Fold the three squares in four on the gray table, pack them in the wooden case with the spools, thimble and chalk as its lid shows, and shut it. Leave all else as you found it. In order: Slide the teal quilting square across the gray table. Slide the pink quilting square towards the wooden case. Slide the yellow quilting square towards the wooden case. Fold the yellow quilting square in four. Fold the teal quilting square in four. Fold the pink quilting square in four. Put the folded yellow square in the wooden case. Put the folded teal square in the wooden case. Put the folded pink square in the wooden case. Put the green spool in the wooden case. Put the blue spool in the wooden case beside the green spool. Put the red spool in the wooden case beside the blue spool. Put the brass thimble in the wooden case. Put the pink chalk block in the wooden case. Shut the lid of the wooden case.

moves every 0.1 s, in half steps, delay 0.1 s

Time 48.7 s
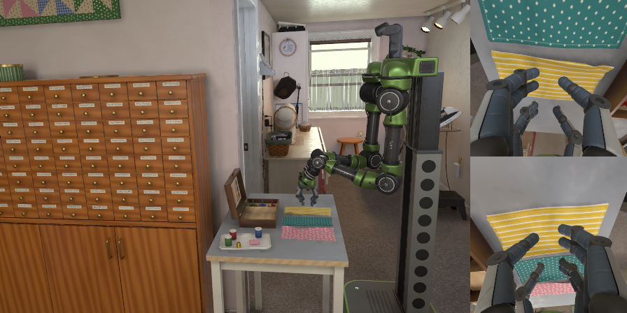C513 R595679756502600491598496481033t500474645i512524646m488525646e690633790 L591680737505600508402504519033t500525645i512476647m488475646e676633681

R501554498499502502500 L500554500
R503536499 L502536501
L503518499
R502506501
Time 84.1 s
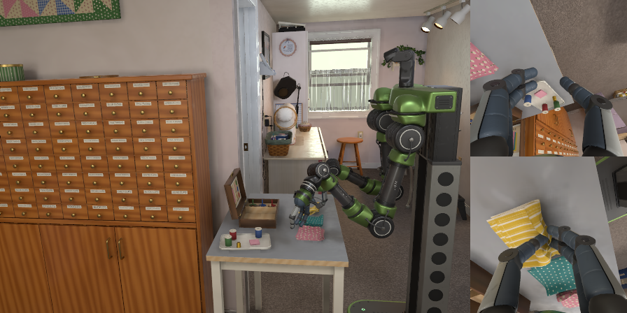C513 R604680745497600500583502444000t500491645i512506647m488505647e697664740 L559655622475597504438487423035t500527645i512475646m488475647e647662631

R418396489
R414394486
R414396486
R412404474501492498500
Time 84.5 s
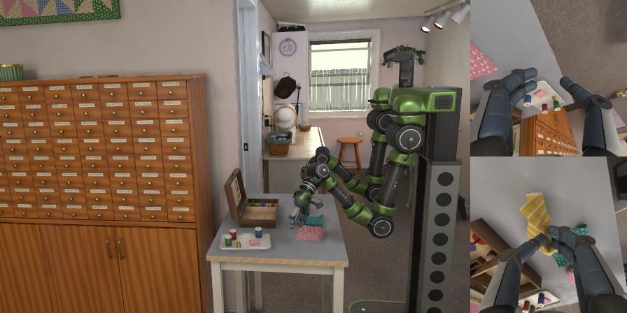C513 R589662742497600500583502444000t500491645i512506647m488505647e670663738 L558655622475597504438487423035t500527645i512475646m488475647e647662631

R409422457500480494500
R408448433499468491500
R410478413497458489500
R416500400495452490500
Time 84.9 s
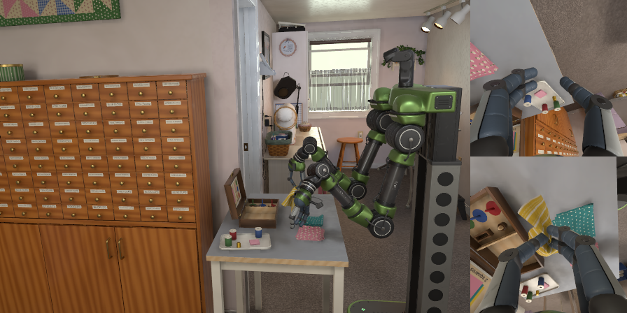C513 R573652733503600500591498458000t500492645i512506647m488505647e648657734 L559655622475597504438487423035t500527645i512475646m488475647e647662631

R420512395495450490500
R435512413494458492500
R462508446495474494500
hold
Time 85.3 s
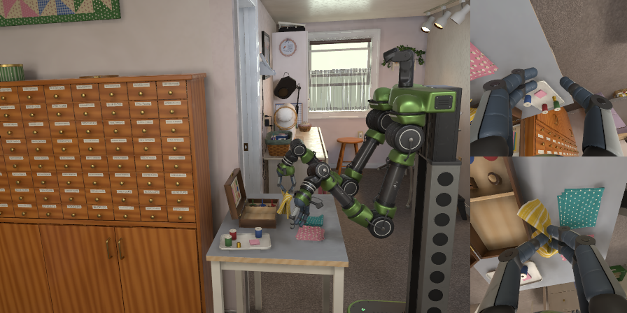C513 R561653717509600499598491482000t500492645i512506647m488505647e639651729 L559655622475597504438487422035t500527645i512475646m488475647e647662631

R499502496
hold
R504500501499500502500
hold
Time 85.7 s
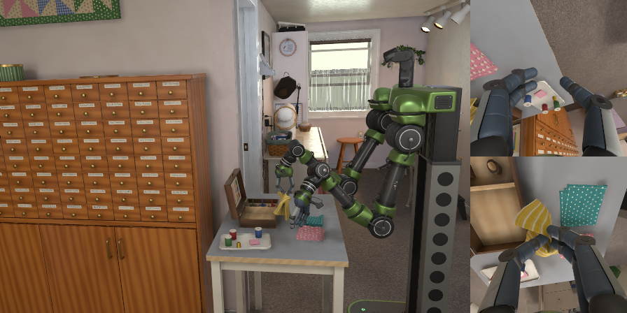C513 R561654717509600498598491484000t500492645i512506647m488505647e639651729 L559655622475597504438487423035t500527645i512475646m488475647e647662631

hold
hold
hold
hold
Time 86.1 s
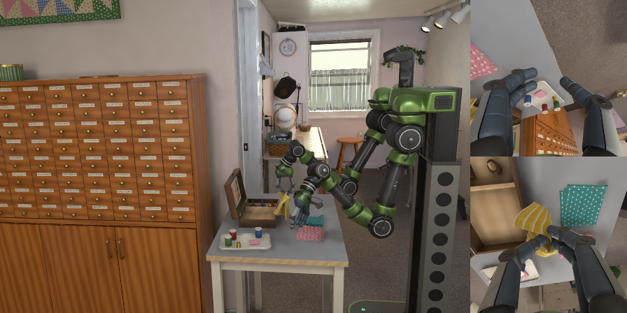C513 R561654717509600498598491484000t500492645i512506647m488505647e639651729 L559655622475597504438487422035t500527645i512475646m488475647e647662631

R474520504499500497500
R447542509500500494500
R427560513499500491500
R422562515499500491500
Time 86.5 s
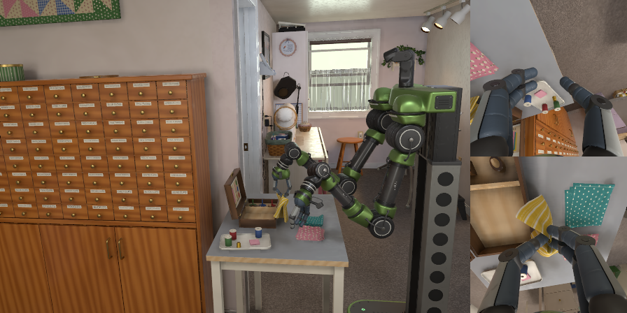C513 R554659718512599498598488484000t500492645i512506647m488505647e635649729 L559655622475597504438487422035t500527645i512475646m488475647e647662631

R422562515498500493500
R424558514499500496500
R427552513499500497500
R429548513
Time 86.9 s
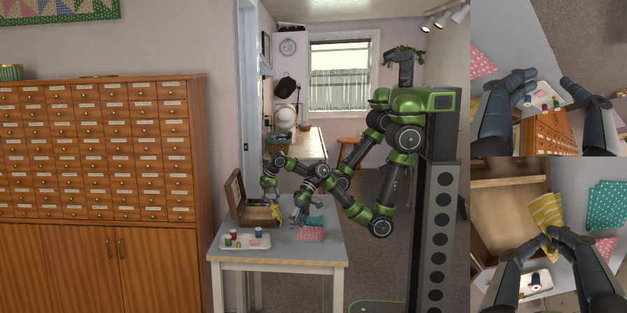C513 R540670720517599497597483484000t500492645i512506647m488505647e628644730 L559655622475597504438487423035t500527645i512475646m488475647e647662631

R429542511
R431538512
R433534513501500504500
R435532513
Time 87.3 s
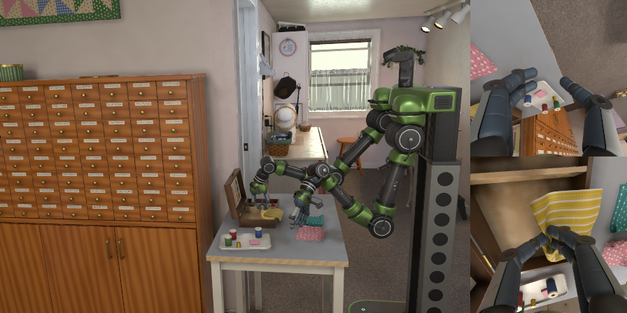C513 R528677722517599497597483484000t500492645i512506647m488505647e620637731 L559655622475597504438487423035t500527645i512475646m488475647e647662631

R436532511500500506500
R438530510
R458520508
hold
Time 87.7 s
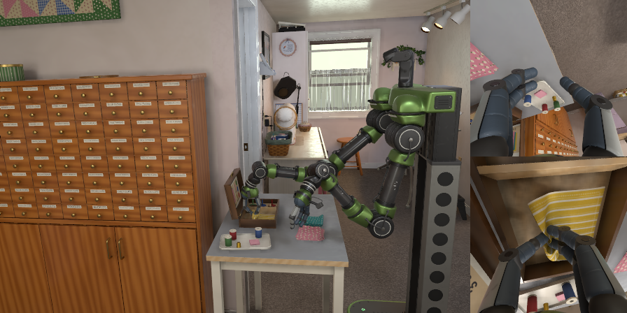C513 R517683724515599497598485484000t500492645i512506647m488505647e612629731 L559655622475597504438487422035t500527645i512475646m488475647e647662631

hold
hold
hold
hold
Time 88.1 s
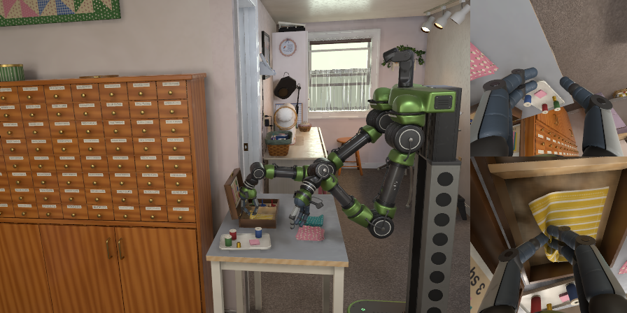C513 R516683724514599497598485484000t500492645i512506647m488505647e612628732 L559655622475597504438487422035t500527645i512475646m488475647e647662631

hold
hold
R504496501
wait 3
Rt500510495
Rt500506497i500495497m500495497
Rt500498499i500503499m500504499
Rt500493501i500509500m500510500
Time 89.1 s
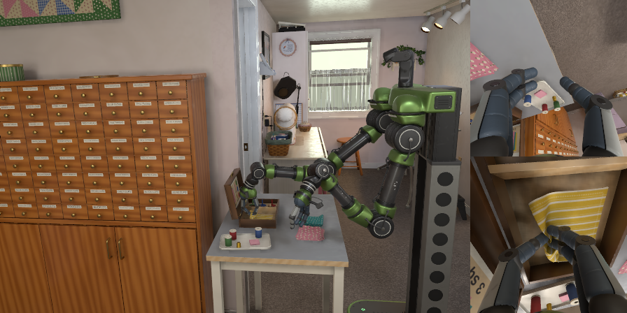C513 R517683724514599497598485484000t500492645i512506647m488505647e612629732 L559655622475597504438487423035t500527645i512475646m488475647e647662631

Rt500492501i500509500m500510500
hold
hold
hold
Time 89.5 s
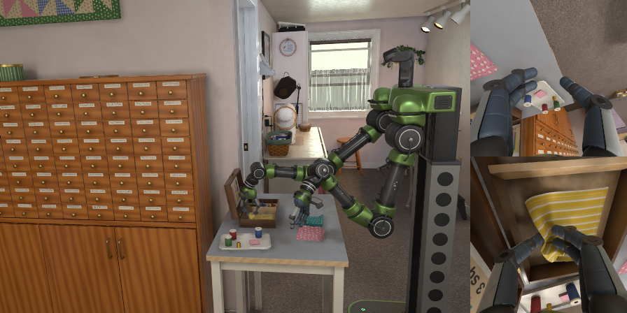C513 R516683724514599497598485484013t500484646i512514646m488514647e612629732 L559655622475597504438487423035t500527645i512475646m488475647e647662631

R504494501
R506474500
R513450500
R540434494501500503500
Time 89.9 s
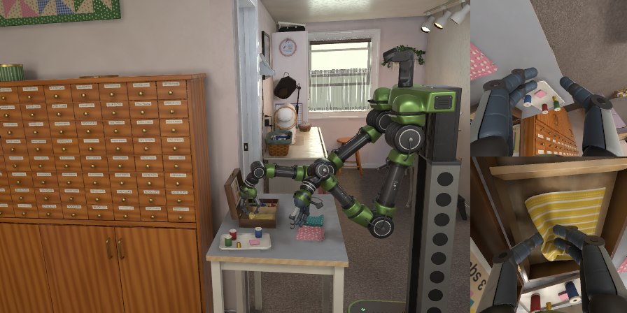C513 R517679724514599497598485484015t500483646i512515646m488515647e613629732 L559655622475597504438487423035t500527645i512475646m488475647e647662631

R573432489501500504500
R608442483500500506500
R632452480500500506500
R645462478502498507500
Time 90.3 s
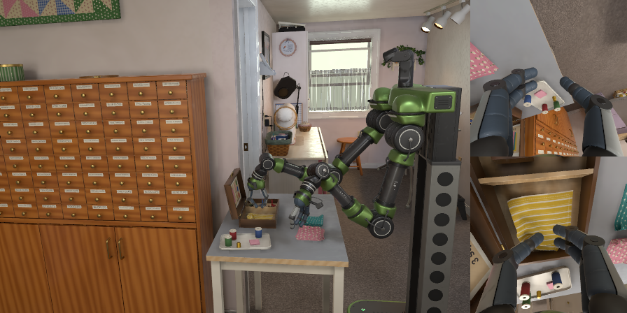C513 R532669721510599498598490484015t500483646i512515646m488515647e624641731 L559655622475597504438487423035t500527645i512475646m488475647e647662631

R651472480502498507500
R652486483503498505500
R653498485501500504500
R655510486501500504500
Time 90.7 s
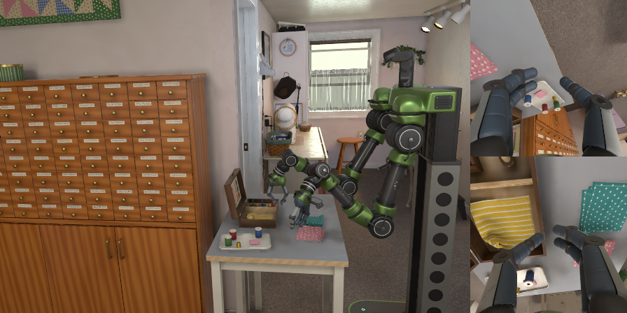C513 R557665718505600499599495485015t500483646i512515646m488515647e644654731 L559655622475597504438487423035t500527645i512475646m488475647e647662631

R655516488500500506500
R654518490502498507500
R654518490502498507500
R652518489503498505500
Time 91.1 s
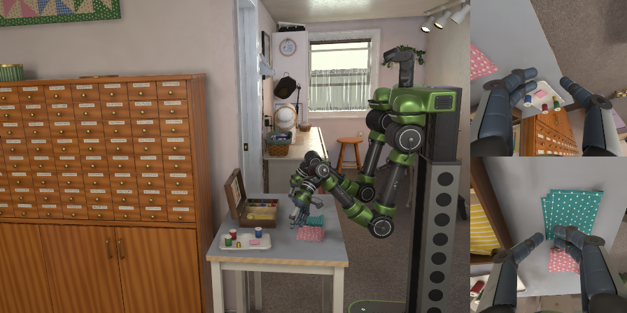C513 R584668716500600500599500485015t500483646i512515646m488515647e668663734 L559655622475597504438487423035t500527645i512475646m488475647e647662631

R643518490501500504500
R602512494
R555508498499500502500
R517502499
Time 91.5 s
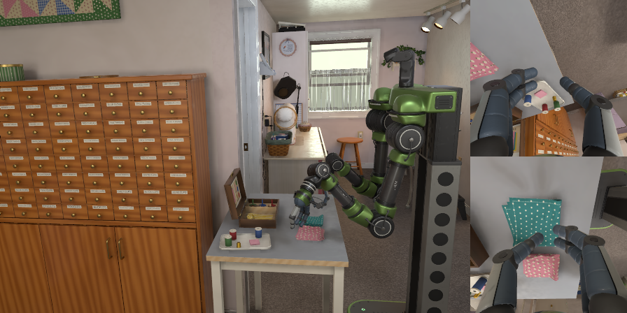C513 R603670715497600500599503485015t500483646i512515646m488515647e687665739 L559655622475597504438487423035t500527645i512475646m488475647e647662631

hold
hold
hold
hold
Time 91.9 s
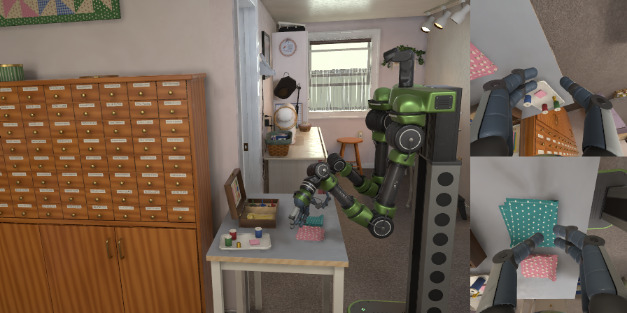C513 R603671715497600500599503485015t500483646i512515646m488515647e687665740 L558655622475597504438487423035t500527645i512475646m488475647e647662631

hold
R505532491500502500500t500496500i500504500m500504500
R506564481500506500500t500490500i500510500m500510500
R508586482
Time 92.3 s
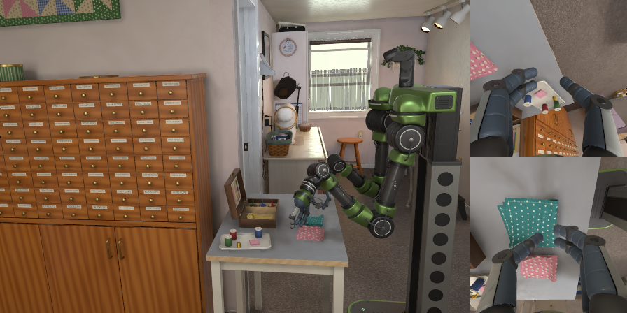C513 R603675713498600500599502484022t500480646i512519646m488519647e689664741 L559655622475597504438487423035t500527645i512475646m488475647e647662631

R506586487500506500500
R506568495
R503544499
R502522501i500501500
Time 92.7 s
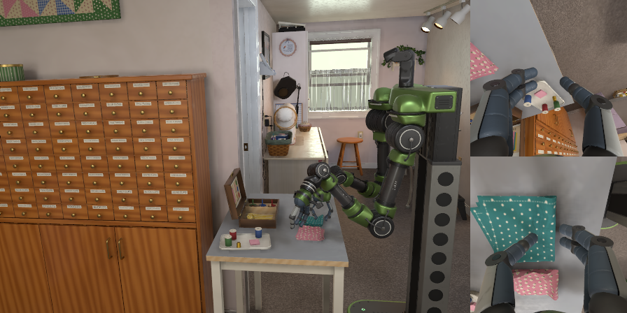C513 R604688712498600500598502482034t500474646i512525646m488525647e694664743 L559655622475597504438487423035t500527645i512475646m488475647e647662631

hold
hold
hold
Rt500505500i500495500m500495500
hold
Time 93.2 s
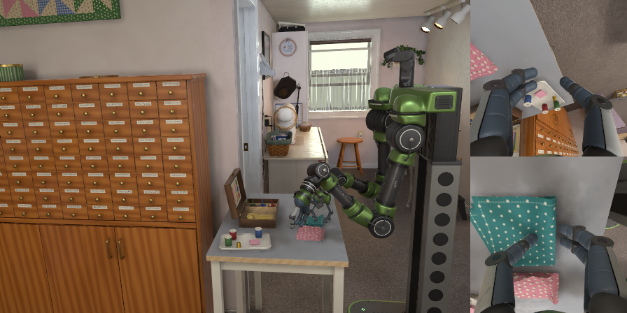C513 R604688712497600500598503482034t500474645i512525646m488525647e695664743 L559655622475597504438487423035t500527645i512475646m488475647e647662631

Rt500505500m500495500
Rt500505500i500495500m500495500
Rt500505500i500495500m500495500
Rt500505500i500495500m500495500
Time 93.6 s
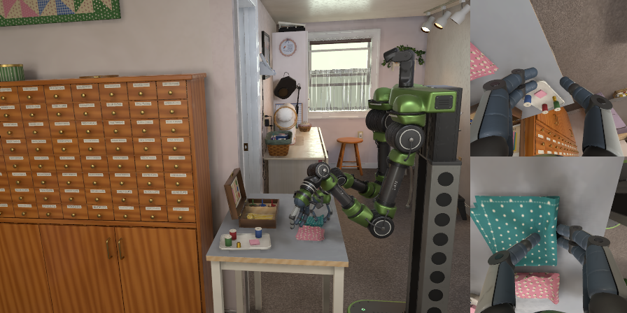C513 R603688712497600500598503482023t500479645i512519646m488519647e695664743 L559655622475597504438487423035t500527645i512475646m488475647e647662631

Rt500505500i500495500m500495500
Rt500505500i500495500m500495500
Rt500504500i500495500m500495500
Rt500504500i500495500m500495500
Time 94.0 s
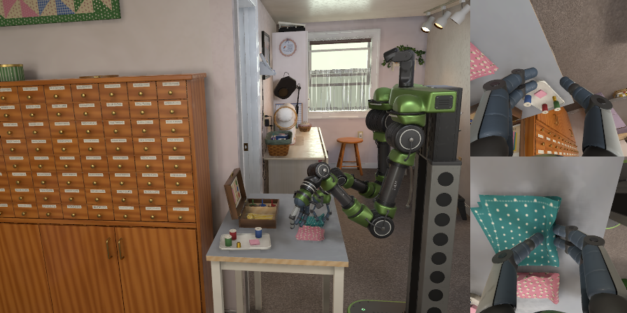C513 R603688712497600500598503482012t500485645i512514647m488513647e695664743 L559655622475597504438487423035t500527645i512475646m488475647e647662631

Rt500504500i500495500m500495500
Rt500505500i500494500m500494500
Ri500494499m500494499
Rt500505500i500494499m500493499
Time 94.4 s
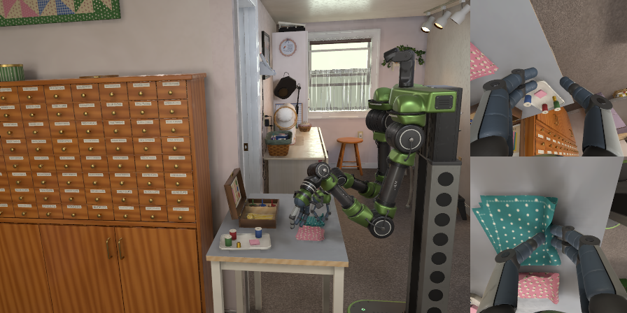C513 R603688711497600500598503482004t500488645i512510647m488509647e695664743 L559655622475597504438487423035t500527645i512475646m488475647e647662631

Rt500499500i500493499m500493499
Rt500499500
Ri500494500m500493499
Rt500503499i500498499m500496498
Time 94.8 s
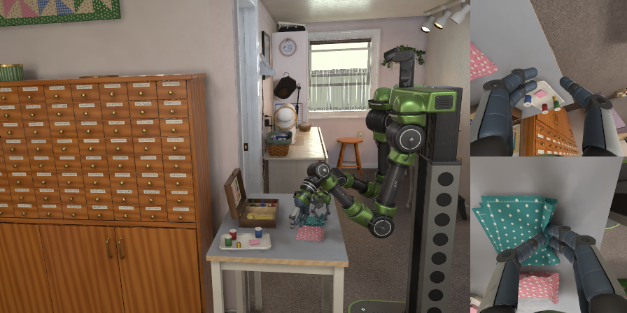C513 R604688711497600500598503482001t500487646i512505648m488505648e695664743 L559655622475597504438487423035t500527645i512475646m488475647e647662631

Rt500508497i500495497m500494497
Rt500512495i500492495m500491495
R497490501t500513495i500491496m500490495
R493466502
R475438505499498497500
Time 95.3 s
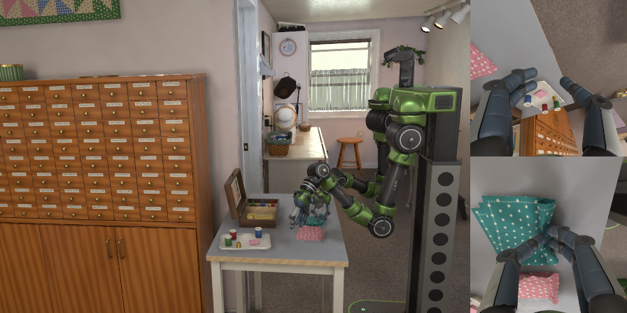C513 R603688712498600500598502482000t500490645i512504646m488504647e694664743 L559655622475597504438487423035t500527645i512475646m488475647e647662631

R453416508500498494500
R434406511499498489500
R423400512498498487500
R421398513498498487500
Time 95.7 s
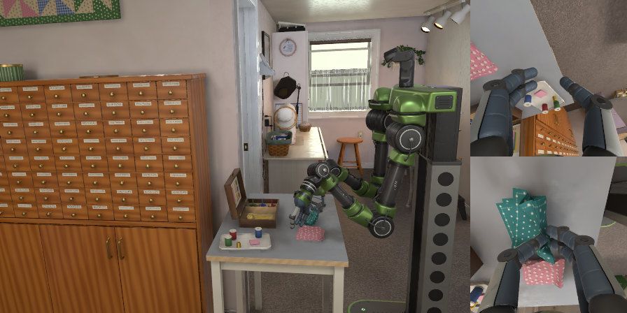C513 R595674713502600499598498483000t500491645i512504647m488504647e676664735 L559655622475597504438487422035t500527645i512475646m488475647e647662631

R420398515499498489500
R416406514499498491500
R408418513
R398444512
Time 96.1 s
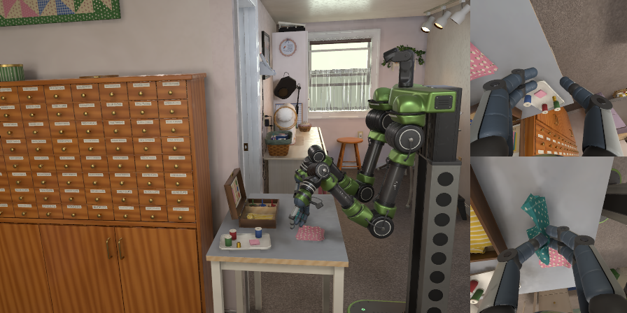C513 R580657715508600498598491484000t500491645i512504647m488504647e652658730 L559655622475597504438487423035t500527645i512475646m488475647e647662631

R388480509
R406504506
R442508503
R479504502
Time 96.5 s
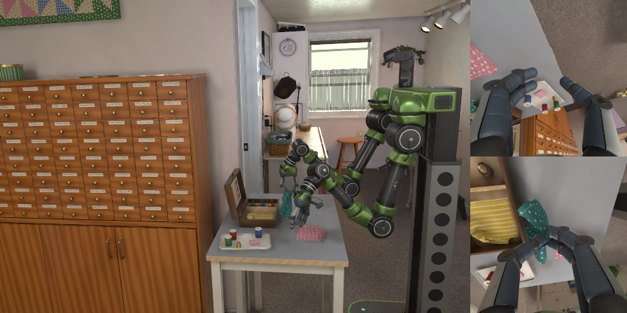C513 R563653717510600498598490484000t500491645i512504647m488504647e639651729 L558655622475597504438487423035t500527645i512475646m488475647e647662631

hold
hold
hold
hold
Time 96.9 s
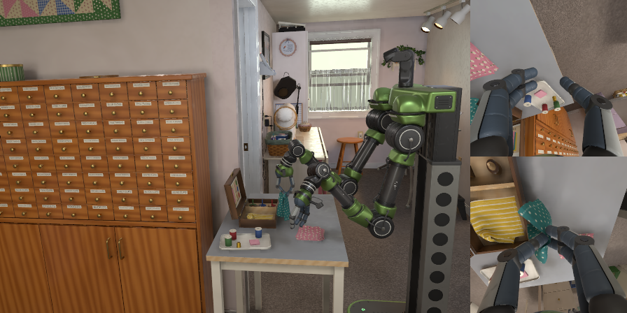C513 R561654717509600498598491484000t500491645i512504647m488504647e639651729 L559655622475597504438487422035t500527645i512475646m488475647e647662631

hold
hold
hold
R471522506499500497500
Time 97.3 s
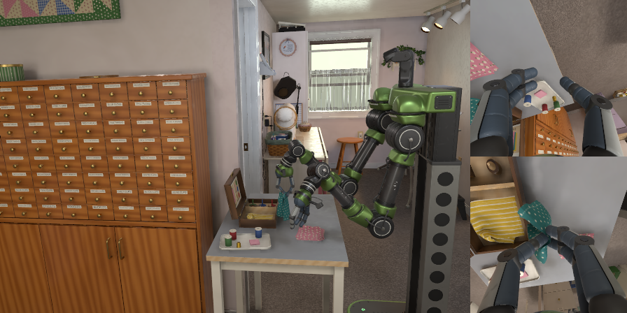C513 R561654717509600498598491484000t500491645i512504647m488504647e639651729 L559655622475597504438487423035t500527645i512475646m488475647e647662631

R438546512500500494500
R414564515499500491500
R409568518499500491500
R411564516498500493500
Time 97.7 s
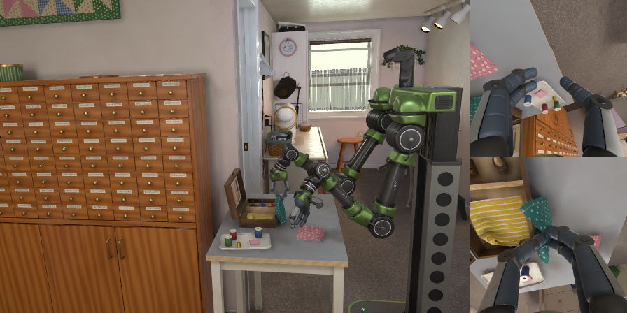C513 R551662718513599498598487484000t500491645i512504647m488504647e633648730 L559655622475597504438487422035t500527645i512475646m488475647e647662631

R413560517499500496500
R416550515
R418544514
R420538515
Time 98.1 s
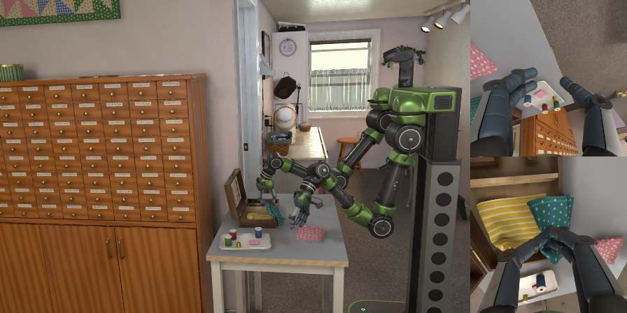C513 R535672721517599497597483484000t500491645i512504647m488504647e623641731 L559655622475597504438487423035t500527645i512475646m488475647e647662631

R420536515501502504500
R421534513500502506500
R427532513
R451520510
